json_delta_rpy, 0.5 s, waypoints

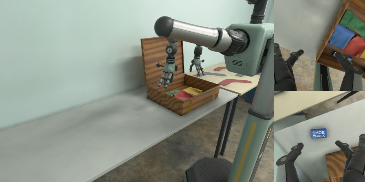R 642 -395 108, 1 4 -100, -97 25 0, 91, tips 0 -55 146, 23 102 129, 0 54 147, -23 99 132. L 409 282 222, 0 0 -100, 34 -94 0, 90, tips 0 55 145, 23 -103 129, 0 -53 147, -23 -102 129. Base. Camera -362 1212 684, 70 -59 -41, -64 -77 2

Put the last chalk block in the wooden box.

{"right": {"position": {"x": 3.1, "y": 0.6, "z": -86.1}, "rotation": {"roll": 0.1, "pitch": 0.2, "yaw": -0.5}, "grip": 0.73, "thumb": {"thumb_x": 0.0, "thumb_y": -0.4, "thumb_z": -0.1}, "index": {"index_x": 0.0, "index_y": -0.6, "index_z": 0.5}, "middle": {"middle_x": 0.0, "middle_y": 0.4, "middle_z": 0.0}, "ring": {"ring_x": 0.0, "ring_y": 3.4, "ring_z": -3.3}}, "left": {"position": {"x": -0.1, "y": 0.0, "z": 0.1}, "rotation": {"roll": -0.1, "pitch": 0.0, "yaw": 0.0}, "thumb": {"thumb_x": 0.0, "thumb_y": 0.4, "thumb_z": 0.0}, "index": {"index_x": 0.0, "index_y": -0.4, "index_z": 0.1}, "middle": {"middle_x": 0.0, "middle_y": -0.4, "middle_z": 0.0}, "ring": {"ring_x": 0.0, "ring_y": -0.3, "ring_z": -0.2}}, "base": {"forward": -0.1, "left": 0.1, "turn_left": 0.0}}
